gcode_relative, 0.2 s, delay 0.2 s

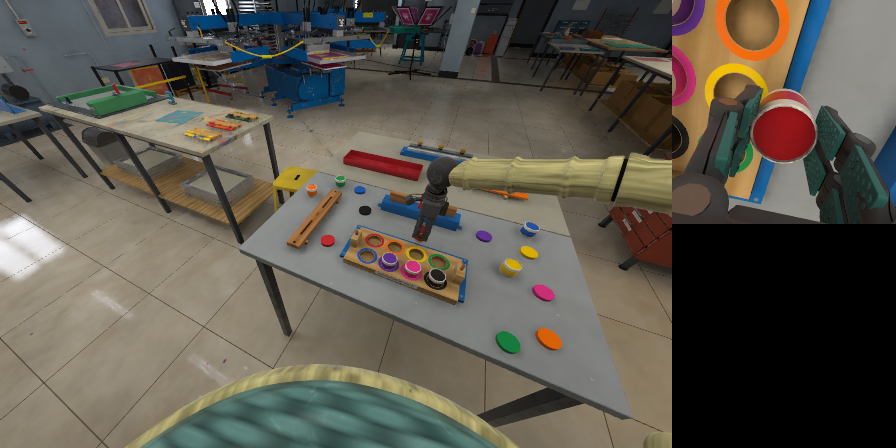R 769 -135 99, 0 0 -100, 98 -20 0, 47. Base. Head 14 43. Camera 130 19 679, 70 18 -69, 24 -97 0

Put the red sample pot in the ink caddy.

G91 G1 X-6.0 Y43.6 Z-0.7 A0.0 B0.0 C0.0 S38.0
